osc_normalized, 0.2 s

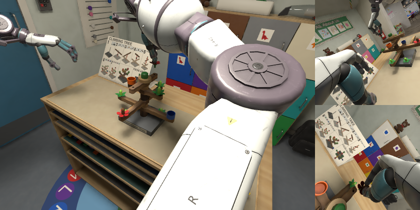R 902 68 321, 7 -26 -96, 96 29 0, 0, tips 21 42 153, 24 69 155, 9 55 79. L 747 488 243, 30 -29 -91, -66 62 -42, 74, tips 22 -11 153, 34 -105 155, 9 -105 155. Base. Camera 277 -255 572, 73 34 -59, 46 -88 7

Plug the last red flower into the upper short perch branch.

[-0.007, 0.000, -0.117, 0.000, 0.000, 0.000, 1.00, 0.000, 0.000, 0.000, 0.000, 0.000, 0.000, 0.000, 0.000, 0.000, 0.000, 0.000, 0.000, 0.000, 0.000, 0.000, -0.24, 0.000, 0.000, 0.000, 0.000, 0.000, 0.000, 0.000, 0.000, 0.000, 0.000, 0.000, 0.000]
